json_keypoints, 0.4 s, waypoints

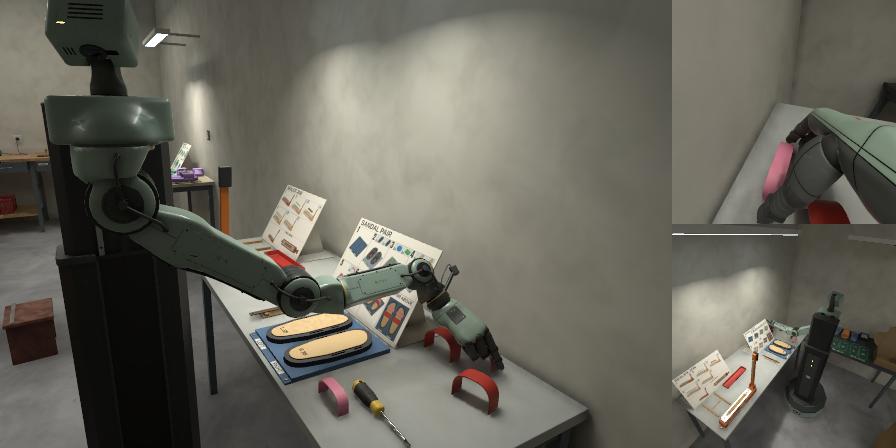R 269 788 33, 4 50 -87, 99 -10 -1, 74, tips 19 -7 149, 20 119 150, 8 53 90, -13 48 79. Base. Camera 952 -52 644, -84 48 -26, 50 87 1
{"arm": {"points": [263.7, 728.3, 137.4, 222.3, 792.7, 33.8, 315.5, 783.3, 33.1], "thumb": [19.4, -6.8, 148.8], "index": [19.5, 119.3, 150.2], "middle": [8.0, 52.6, 89.9], "ring": [-13.3, 48.5, 79.4]}, "base": [0.0, 0.0, 0.000]}

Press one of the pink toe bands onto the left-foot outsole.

{"arm": {"points": [263.8, 728.3, 137.2, 230.4, 791.9, 33.5, 307.5, 784.1, 32.9], "thumb": [19.6, 4.0, 148.5], "index": [19.6, 113.2, 150.3], "middle": [8.0, 52.6, 90.0], "ring": [-13.3, 48.5, 79.5]}, "base": [0.1, 0.0, 0.000]}
